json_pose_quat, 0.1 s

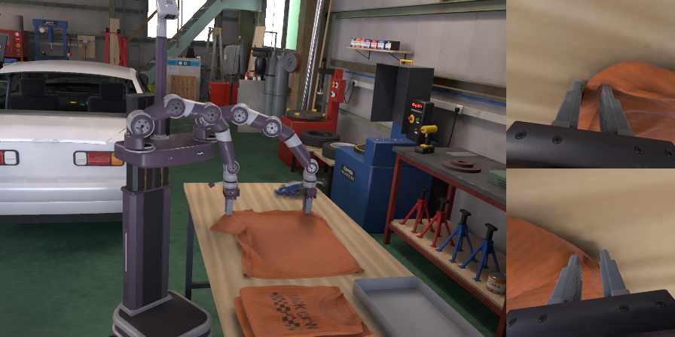R 243 189 847, 0 1 -100, -83 55 1, 28. L 465 514 848, 0 0 -100, 84 -55 0, 28. Base. Camera 1715 -1319 1654, -64 72 -27, 73 68 7
{"right": {"position": [0.243, 0.189, 0.847], "rotation": [0.001, -0.473, 0.881, 0.006], "gripper": 0.028}, "left": {"position": [0.465, 0.514, 0.848], "rotation": [0.001, 0.880, 0.474, 0.000], "gripper": 0.028}, "base": [0.000, 0.000, 0.000]}

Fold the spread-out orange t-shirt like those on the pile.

{"left": {"position": [0.465, 0.515, 0.847]}, "base": [-0.004, 0.003, 0.000]}
